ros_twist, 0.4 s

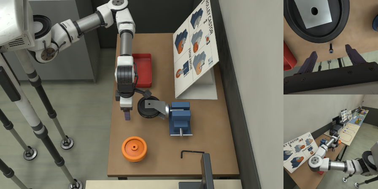R 523 -249 75, -1 0 -100, -28 -96 1, 80. Camera 425 -947 1150, 13 57 -81, 97 -26 -3

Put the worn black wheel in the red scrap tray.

twist: {linear: {x: 0.133, y: -0.036, z: 0.020}, angular: {x: 0.01, y: -0.01, z: 0.01}}
gripper: {position: 0.110}
